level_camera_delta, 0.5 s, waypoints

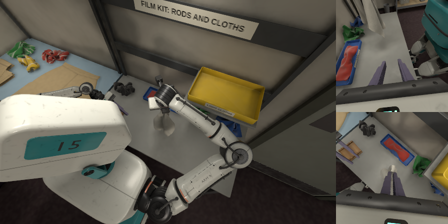R -26 661 399, -5 93 37, 99 0 14, 8. L -281 829 435, 64 71 -31, -44 -1 -90, 43. Base. Camera 973, -1 87 49, 100 1 0

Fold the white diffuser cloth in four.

R490475510500474500497 L545490490477493473503 B500500500
